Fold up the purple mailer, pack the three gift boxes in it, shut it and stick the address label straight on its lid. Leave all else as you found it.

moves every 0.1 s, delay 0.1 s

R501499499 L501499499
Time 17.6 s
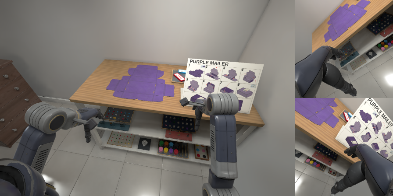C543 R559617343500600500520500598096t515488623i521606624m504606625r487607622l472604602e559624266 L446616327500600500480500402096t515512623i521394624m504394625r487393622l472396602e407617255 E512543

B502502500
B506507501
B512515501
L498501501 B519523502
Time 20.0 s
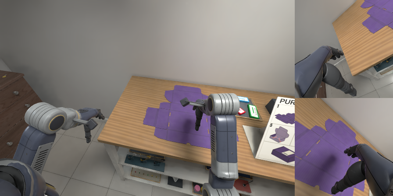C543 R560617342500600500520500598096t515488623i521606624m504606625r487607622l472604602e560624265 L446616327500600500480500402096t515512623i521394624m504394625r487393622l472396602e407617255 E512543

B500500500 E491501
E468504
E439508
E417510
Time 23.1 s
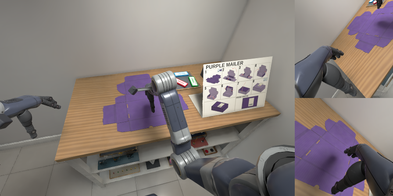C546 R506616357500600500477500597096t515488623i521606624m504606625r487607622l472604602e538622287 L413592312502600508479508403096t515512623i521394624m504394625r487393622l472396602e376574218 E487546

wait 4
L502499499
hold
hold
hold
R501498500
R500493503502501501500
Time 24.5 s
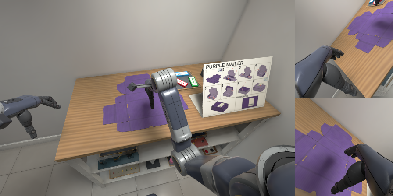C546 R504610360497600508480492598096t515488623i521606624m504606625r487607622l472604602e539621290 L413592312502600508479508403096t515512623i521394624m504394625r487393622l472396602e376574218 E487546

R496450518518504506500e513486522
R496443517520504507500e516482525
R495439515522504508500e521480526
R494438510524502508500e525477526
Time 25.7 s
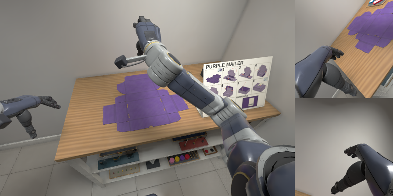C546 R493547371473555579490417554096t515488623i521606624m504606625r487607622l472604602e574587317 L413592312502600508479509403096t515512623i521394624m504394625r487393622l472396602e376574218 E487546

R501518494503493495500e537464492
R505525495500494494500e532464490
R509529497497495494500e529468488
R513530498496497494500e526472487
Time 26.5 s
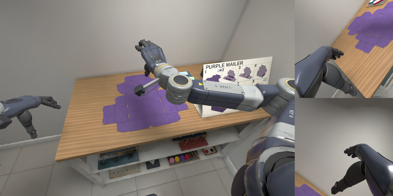C546 R498568368471559575470420552096t515488623i521606624m504606625r487607622l472604602e600561309 L413592312502600508479508403096t515512623i521394624m504394625r487393622l472396602e376575218 E487546

R506508499498500499500e503493497
Re501496499
hold
hold
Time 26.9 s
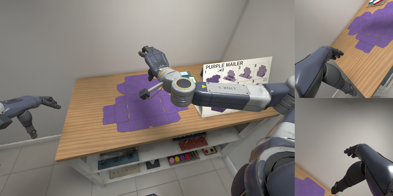C546 R500573368471563572469422555096t515488623i521606624m504606625r487607622l472604602e602557307 L413593312502600508479508403096t515512623i521394624m504394625r487393622l472396602e376575218 E487546

hold
hold
R501499498
R501498498
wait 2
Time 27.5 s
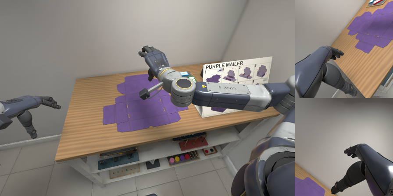C546 R500572367471563572468422555096t515488623i521606624m504606625r487607622l472604602e602557306 L413593312502600508479508403096t515512623i521394624m504394625r487393622l472396602e376575217 E487546

hold
R500502499e499503501 L501502499e499502501
R501509499e499510501 L501508499e499509501
R501517499e500517500 L500516499e500517502
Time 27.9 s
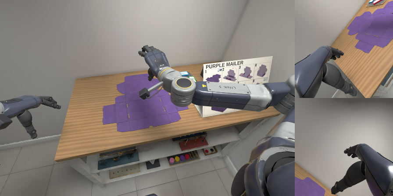C546 R500572367471563572468422555096t515488623i521606624m504606625r487607622l472604602e602556307 L413592312502600508479508403096t515512623i521394624m504394625r487393622l472396602e376574218 E487546

R501521499e500522500 L500521499e500522501
R500522499e499523501 L501523499e500523501
R500519499e499520501 L501519499e500520502
R501511499e500512500 L501511499e499512502
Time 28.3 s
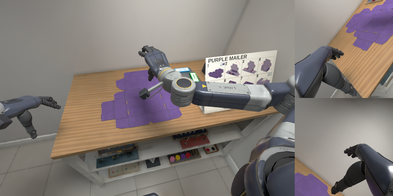C546 R500572367471563572468422555096t515488623i521606624m504606625r487607622l472604602e602556307 L413593312502600508479508403096t515512623i521394624m504394625r487393622l472396602e376573217 E487546

R501503499e500504500 Le499504500
hold
hold
hold
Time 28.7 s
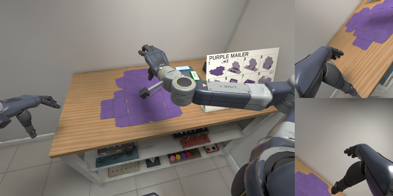C546 R500572367471563573468422555096t515488623i521606624m504606625r487607622l472604602e602556307 L413592312502600508479509403096t515512623i521394624m504394625r487393622l472396602e376574218 E487546

hold
Re500509500
Re501524499
Re498538498
Re496543497
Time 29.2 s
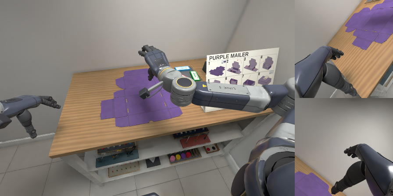C546 R500572367471563572468422555096t515488623i521606624m504606625r487607622l472604602e602561306 L413592312502600508479508403096t515512623i521394624m504394625r487393622l472396602e376574218 E487546

Re493543496
Re490542495
R501499499500500500500e488540494
Re486539493
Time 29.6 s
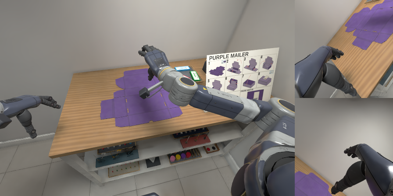C546 R500572367471563572468423555096t515488623i521606624m504606625r487607622l472604602e600579305 L413592312502600508479508403096t515512623i521394624m504394625r487393622l472396602e376574218 E487546

Re483538492
Re481536492
Re479534491
Re484523493
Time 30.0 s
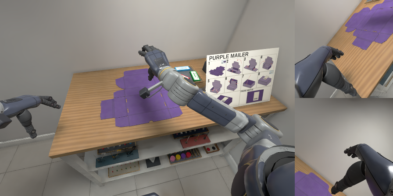C546 R500572367471563572468423555096t515488623i521606624m504606625r487607622l472604602e593596301 L413592312502600508479508403096t515512623i521394624m504394625r487393622l472396602e376574218 E487546

R501500499
hold
hold
hold
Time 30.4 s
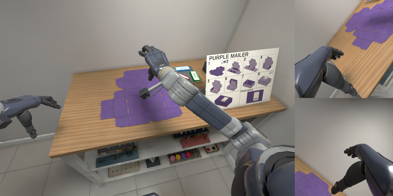C546 R500572367472563572468423555096t515488623i521606624m504606625r487607622l472604602e589602299 L413592312502600508479508403096t515512623i521394624m504394625r487393622l472396602e376574218 E487546

Li499500500m500504500
Li498500500m500524497r500516501l500505502
Li496500500m501551480r500544493l502529507
Li495500500m502555456r502562465l506558491
Lm502535456r503549448l507559463
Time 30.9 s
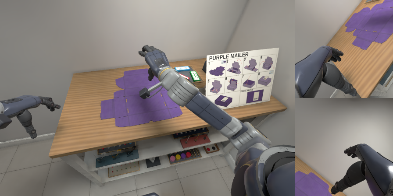C546 R500572367472563572468423555096t515488623i521606624m504606625r487607622l472604602e589602299 L413592312502600508479508403090t515512623i519394624m504420621r487412622l472405606e376574218 E487546

Lm501513473r502521456l505534455
Lr501504480l501507468
Lm500501495l500499487
Lr500500498
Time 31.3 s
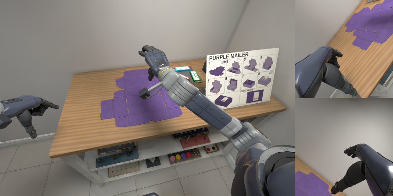C546 R500572367472563572468423555096t515488623i521606624m504606625r487607622l472604602e589602299 L413592312502600508479508403071t515512623i515396624m506456579r490460570l478461565e376574218 E487546

Ri499500500m500496500 Lr500500496l500500497
Ri497500500m500476497r500484501l500495502 Lr500500498l500500498
Ri496500500m501449480r500456492l502471507 Lr500500498
Ri495500500m502445456r502438465l506442491
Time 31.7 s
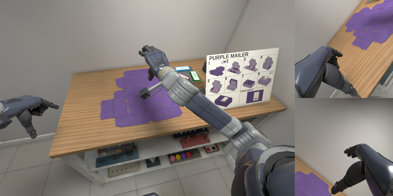C546 R500572367472563572468423555096t515488623i520606624m504599625r487603622l472603603e589602299 L413592312502600508479508403071t515512623i515396624m506456575r490460567l478461560e376574218 E487546

Rm502465456r503452448l507441463
Rm501487473r503478457l505466455
Rl501493468
Rm500499495r500500495l500501487
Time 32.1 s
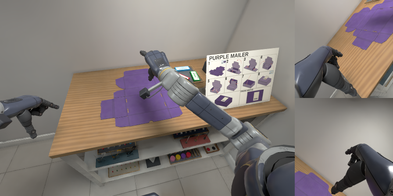C546 R500572367472563572468423555072t515488623i515605624m506545579r490540574l479538574e589602299 L413592312502600508479508403071t515512623i515396624m506456575r490460567l478461560e376574218 E487546

Rr500500496l500500494
hold
hold
hold
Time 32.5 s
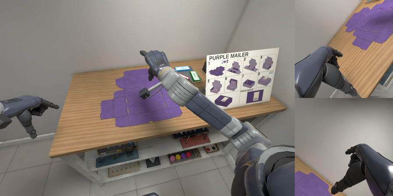C546 R500572367472563572468423555072t515488623i515605624m506544575r490540567l478539560e589602299 L413592312502600508479508403071t515512623i515396624m506456575r490460567l478461560e376574218 E487546

hold
R508509507495500497500t500502501i500499501 L507504511499499501500t500499501i500499500
R517519516489500494500t500504501i500496501 L514509524498499501500t500497501i500501500
R524526524484500491500i500493502r500500499 L520512535497498501500t500494502i500507502m500500499r500500499
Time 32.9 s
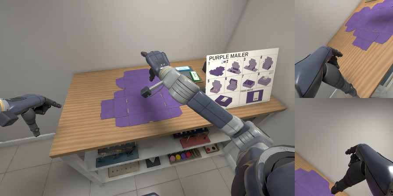C546 R503575370474567569466427559071t515488623i515605624m506544575r490540567l478539559e590601300 L415594316501600507480507402071t515512623i515396624m506456574r490460567l478461560e376574220 E487546

R527530528482499489500t500511503i500484503m500500497r500500498l501501498 L524514542496498501500t500495501i500504501m500500499
R529533529480499489500t500506502i500498501m500500499r500500499l501500500 L527516546496498501500m501500500
R530534530479500489500t500516503i500491501m500500498r500501498l500501499 L528517548496497501500t500497500i500502500m500500501e512492560
R530534530479500488500t500499499i500509498m500500502r500500501l500500501 L528518549496497501500t500496501i500504501m500500501e518491560
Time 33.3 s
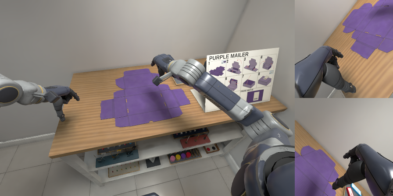C546 R515590381486587547456452576054t515498626i515590628m506544573r490540565l479539558e597589302 L425600334500600500483500402062t515506624i515401626m507456574r490460566l478461560e376571242 E487546

R529535530479499488500l500500501 L528518550496498501500t500488502i500513502m500500498r500499498l500499498e524495558
R529535530479499488500t500494498 L528518550496498501500t500497500i500503500m500500499r500499500l501500500e530498556
R529535530479500488500t500500499i500502498 L528517549496497501500t500486501i500513501m500500498r500500498l501500499e534499551
R527534529481500489500t500503499i500497498 L526517547497497501500t500504498i500495498m500500501r500500501l500500501e537499546
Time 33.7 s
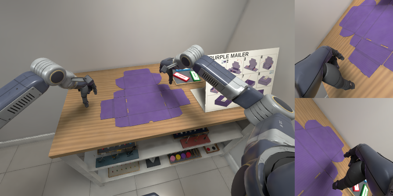C546 R528606394503599516449488585057t515497625i515594627m506544574r491540566l479539559e596577308 L437608356499600493486493401050t515498626i515409627m506456573r490459565l479461559e386568268 E487546

R525533528483500490500t500503500i500498499 L524516545497497500500t500504499i500496499l500500501e540498542
R520533525488500493500t500504500i500510499 L523516544497498500500t500493500i500506500m500500499r500500499l500500499
R514532523493500496500t500506500i500496500m500500499 L523518544497498501500t500498500i500502499m500500501r500500501l500500501
R509529520497500498500t500503499i500498499m500500499 L515522539498498501500t500495500i500504500m499500500r500501500l501500500
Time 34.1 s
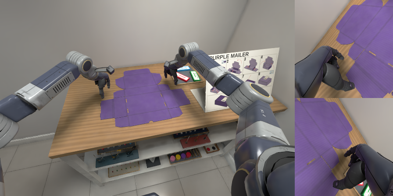C546 R538621405515599493449514585054t515502625i515598626m506544575r491540566l479539559e582572317 L447616376499599486490486401045t515495625i515413627m506456573r490460565l479461559e404567286 E487546

R506524515i500493498m500499500 L503527531t501483499i501515499m500500498r500500498l500500499
R503515509t500513500i500492501m500500499r499500499l500500499 L493528521500499500500t500500499i500501499m500500501r500500501l501500500
R500505502t501527498i501476500m500500497r500500497l500500497 L490523513t500491499i500511498m500500499r500499499l500500499
Rt500498500i500501499m500500501r500501500l500500501 L492514506t499512499i499488499m500500502r500500502l500500501
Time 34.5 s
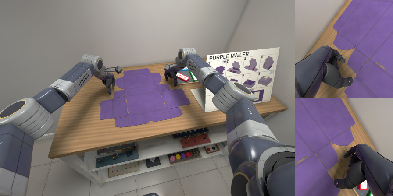C546 R540630411516598491449516584040t515510624i515586626m506543574r490540566l479539559e572574321 L448627389498599483492483402033t516487625i516420626m506456573r490460565l479461559e421570296 E487546

R500499498m500500501r500500501l500500501 Ll500500501
Rm500500502
hold
hold
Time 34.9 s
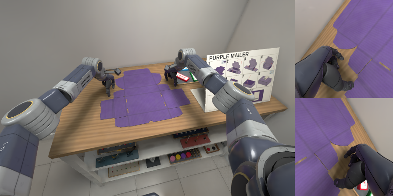C546 R540630411517598492449516585046t515505624i515589624m506543574r490540566l479539559e572574321 L447630390498599484492484402047t515496624i515411625m506456574r490460566l479461560e424571297 E487546

hold
hold
R499498497 L498499498
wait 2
R500501499 L500500497
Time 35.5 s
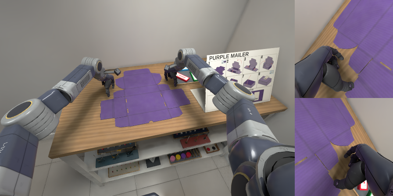C546 R540630411517598492449516585047t516504624i515590624m506544574r490540566l479539559e572574321 L447630390498599484492484402048t515497624i515410625m506456574r490460566l479461560e424571297 E487546

R500506499 L499506498
R499511499 L499512499
R498513499 L499514499
R497512498 L499512497
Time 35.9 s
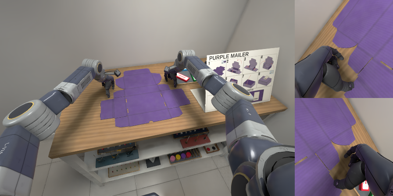C546 R540633412517598492449516585047t516504624i515590624m506544574r490540566l479539559e571575321 L446633390498599484492484402048t515497624i515410625m506456574r490460566l479461560e425573297 E487546

R492507493 L493507493
R486505487 L486505487
R479504482499500499500i501500501e506503497 L478505482e473503488
R474504479 L474505479i500503500
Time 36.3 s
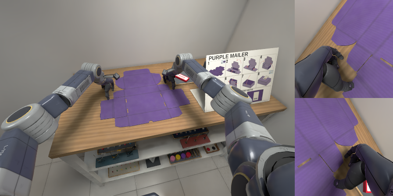C546 R537635410516598493449514585048t516504624i514590624m506544574r490540566l479539559e572578321 L444635389499599486492486401049t515497624i515408625m506456574r490460566l479461560e420575295 E487546

R471504477i502499501 L471504477
R471504476i503499501 L472504476i499505500
R472504475 L472504477
R471504475i504499501 L472504477
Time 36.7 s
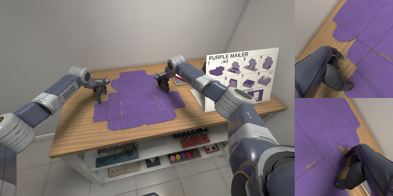C546 R526635402517598494450514585048t516504624i513590624m506544574r490540566l479539559e575579319 L434635381499599486491486401049t515497624i516408624m506456574r490460566l479461560e407577287 E487546

R471504476e495501502 L472504477i499504501e479502481
R471504476i504498501e494499502 L472504476
R472504476e493501502 L472504477i499505501
R473505477e492502502 L474504478i500505500
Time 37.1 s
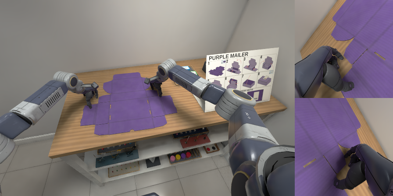C546 R514635393516598494450514585048t515504624i515590625m506544574r490540566l479539559e575580319 L422635372499599486491486401049t515497624i515409625m506456574r490460566l479461560e397578278 E487546

R477505480 L478504481
R482503484i503499500 L482502486
R489496494 L487494495498501500500
R495488504498497500500t500501498i501497495 L492487503499502500500t500498498i500503495
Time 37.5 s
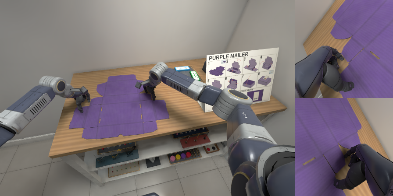C546 R505635386516598494450514585047t515504624i515589625m506544574r490540566l479539559e573580320 L414635365499599486492486401047t515497624i515412624m506456574r490460566l479461560e391579271 E487546

R499487507500492503500t500505498i499497499 L497487506503507499500t500495497i500501499
R501493503502488506500t500512500i498489500m500500498r500501498l500500499 L500492503506512499500t501487500i501509500m500500498r500500498l500500498
R501499500503486508500t499500499i498500497m500500501r500501500l501500500 L501498500507515498500t500499498i500501494m500501500r499500500l500501500
R499501499503485508500t500500493i499499492m500500501r500500501 L503501500507516498500t500500493m500500501r499500500l500500501
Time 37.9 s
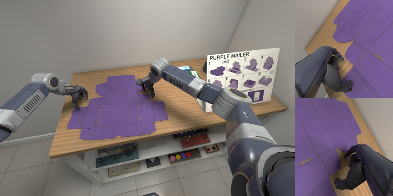C546 R504631387513599495440512579040t515509622i516584623m506544574r490540566l478539559e574580319 L412631366499599490481490402040t515491622i515416623m506456574r490460566l479461559e391579270 E487546

R499502500503484508500m500500501l500500501 L502503501507515498500i500497492m500500501r500500501l500500501
R499503500503484508500t500502491i500499492 L501503501507515497500t499498491i500501492e502509497
R500504501503485508500t500504492i500496493 L501504501507516497500t500495492i500504493
R499505502503485508500t501505492i501496493 L501504502508515497500t501494492i501504494
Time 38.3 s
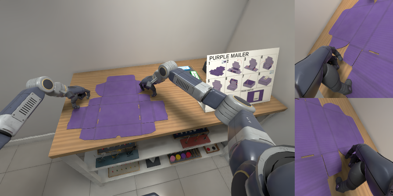C546 R503632388501600501423500563038t515510615i515583615m506544574r490540566l479539560e577586316 L412632368501600500458501409037t515490615i515418613m506457574r490460566l478461560e391583268 E487546

R497507503504487507500t500505498i501496499m500500499r500500499l501500499e494509498 L503508503507513497500t500494498i500505499m500500499r500500499l501500499
R496509504504490506500t500511498i501490498m500500497r500500497l501500498e492507500 L503510505505511497500t500490499i501510498m500500497r500500497l501500497
R497507502502494503500t500502499i500498499m501500500r500500499l501500500 L502507504t500500499i500499500m500500501r500499500l501500500
Rt501506497i501495497m500500499r500500498l500500499 L501502501501502500500i500497499m500500501r500500501l500500501
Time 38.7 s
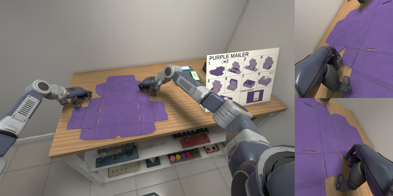C546 R501636390490599505412489547028t516517610i516576610m506544573r490540565l479539559e575590314 L413636370507599509441511420026t515482609i516425609m506456573r490460565l479461559e394588269 E487546

R501499499t500495498i499505499m500500502r500500501l500500501
Rt500496499r500500501
Li500499500
Ri500502500
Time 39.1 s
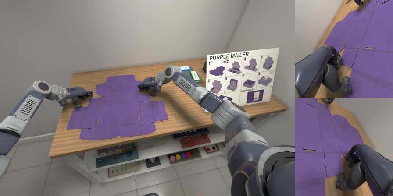C546 R501636390489599506412488545027t516518607i516576608m506543574r490540565l479539559e575590314 L413636371507599510440512421029t516484607i516423608m506457574r490460566l479461559e395588269 E487546

R501500500 L501499500
hold
hold
hold
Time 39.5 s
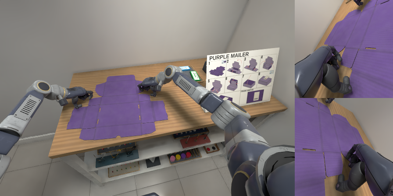C546 R501637390490599506412488545030t516516607i516578608m506544574r490540566l479539559e575590314 L414636371507599510440512421030t516484607i516422608m506457574r490460566l479461560e395588270 E487546

B501505495
B503517483
B505530470
R497499499500500500500 B506535464
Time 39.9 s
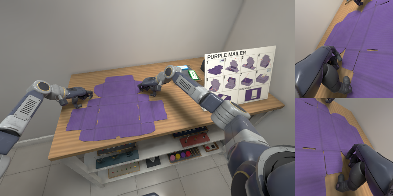C546 R500637390489599505412488545030t516516607i516578608m506544574r490540566l479539559e573590315 L413636371506599510440512421030t516484607i516422608m506457574r490460566l479461560e394588268 E487546

B505529470
B502515485
hold
hold
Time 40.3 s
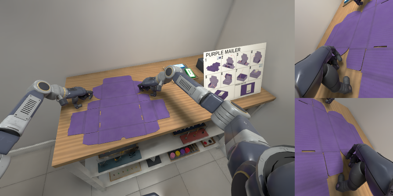C546 R502636390490599505412488545030t516516607i516578608m506544574r490540566l479539559e577590314 L415637371507599510440512421030t516484607i516422608m506457574r490460566l479461560e397588270 E487546

hold
hold
hold
R498499499
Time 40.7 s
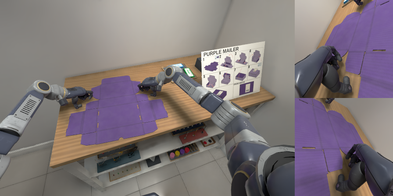C546 R501637390489599505412488545030t516516607i516578608m506544574r490540566l479539559e574590314 L413636371507599510440512421030t516484607i516422608m506457574r490460566l479461560e394588270 E487546

hold
hold
hold
R499504498 L505505499
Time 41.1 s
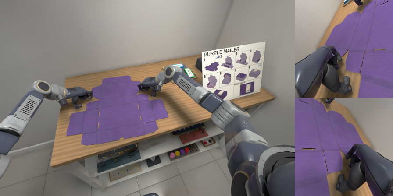C546 R501636390489599505412488545030t516516607i516578608m506544574r490540566l479539559e574590314 L413636371507599510440512421030t516484607i516422608m506457574r490460566l479461560e395588270 E487546

R497509497 L509510499
R496509497 L510510500
R495506497 L508506500
R493503497 L508502500
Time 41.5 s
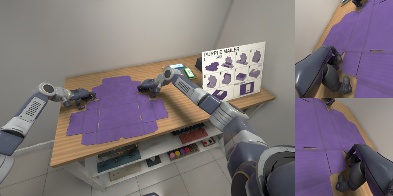C546 R500640390489599505412488545030t516516607i516578608m506544574r490540566l479539559e574592314 L417640371507599510440512421030t515484607i516422608m506457574r490460566l479461560e396590270 E487546

R492500497 L509500500
R494496498 L507496501500500499500
R496491498 L506491501
R495484498t503502499 L506484500t504498499
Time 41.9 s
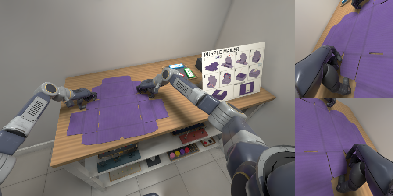C546 R498639390490599505412488545032t513514608i516578608m506544574r490540566l479539559e572592315 L419639372507599509440512421031t513486608i516422608m506457574r490460566l479461560e397590271 E487546

R493479496 L508479500
R488476494t504503499 L513476501t505497498
R482476494t505503499e495487508 L519476502t505497498e499488507
R475478493 L526478504t506497498e501488509
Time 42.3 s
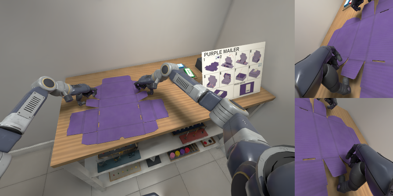C546 R495630389490599506412488545031t513515607i516578608m506544574r490540566l479539559e573589316 L421630372507599510440512421030t513485607i516422608m506457574r490460566l479461560e395587271 E487546

R470482492500500501500t506502499 L531483506e505491511
R466490491501501502500 L535491507501499498500e507498509
R465498491501503504500 L536498507503498497500t504501500e508504507
R467507491502505505500t503498500 L533507506505496497500t502503501e508511502
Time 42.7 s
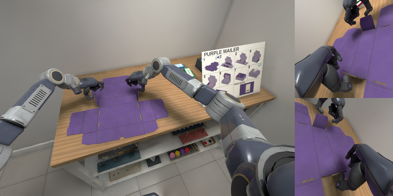C546 R482623387488599507412486546027t517519606i516578608m506544574r490540566l479539559e569584320 L434623375509599511441514421026t518481606i516422608m506457574r490460566l479461560e396583275 E487546

R470515491504506506500 L530514505506494497500e507515499
R477520493504507505500t500497501 L523519503505493496500t499503501e507517497
R483520495503507505500t499498501 L518520502505493497500t498502500e507516497
R490520497502507504500t498498501 L512520502504493498500e506513496
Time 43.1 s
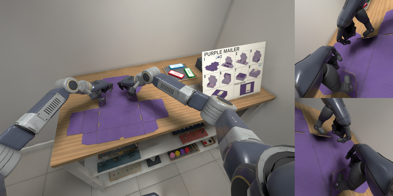C546 R471630384482598512418478553029t519517607i516578608m506544574r490540566l479539559e565588318 L445630378512598519449522417029t519484607i516422608m506457574r490460566l479461560e399588274 E487546

R495517498502506502500t498498500 L506517500503494499500t498501500
R504499500501501501500t498499500 L497499498501498499500
R513480501500496500500t498499500 L487480496499503500500t498501500
R525469503498493496500 L476470493497507503500
